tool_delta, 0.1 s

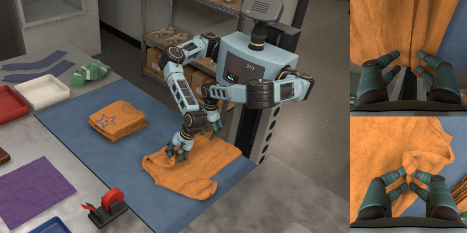R 60 957 999, -29 95 9, -93 -31 21, 0, tips 20 -10 128, 19 6 128, -19 8 128, -19 -8 128. L 223 968 1174, 9 99 -10, -70 14 70, 34, tips 18 25 131, 19 -25 131, -19 -26 132, -19 25 131. Base. Camera 994, 4 60 80, 100 -7 0

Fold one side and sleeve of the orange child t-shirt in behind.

R500500500500500500500t499523487i500468477m500467476r500533477 L499483503500500500501t500500500i500500500m500501500r500500500 B500500500
